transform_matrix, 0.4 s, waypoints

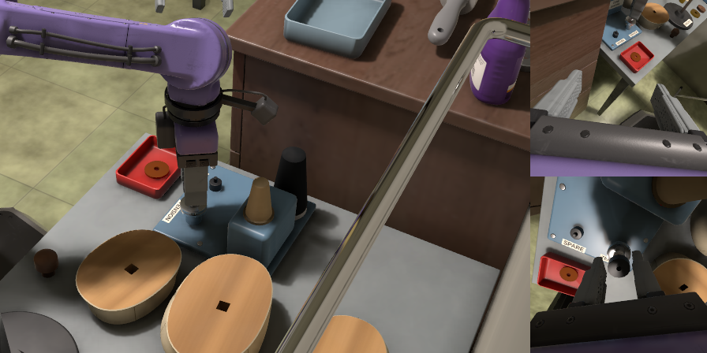R 560 88 79, 0 0 -100, 74 -67 0, 37. L 351 322 158, 58 -59 -56, -64 -76 14, 94. Camera 1088 -497 838, -42 59 -68, 78 62 6
right matrix: 0.669 0.743 -0.001 0.560 0.743 -0.669 -0.001 0.088 -0.002 0.000 -1.000 0.079; gripper: 0.037
left matrix: 0.511 -0.638 0.576 0.351 -0.276 -0.756 -0.593 0.322 0.814 0.145 -0.562 0.158; gripper: 0.094

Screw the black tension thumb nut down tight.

right matrix: -0.254 0.967 0.001 0.559 0.967 0.254 -0.001 0.088 -0.002 0.001 -1.000 0.080
left matrix: 0.511 -0.638 0.576 0.351 -0.276 -0.756 -0.593 0.321 0.814 0.144 -0.563 0.158
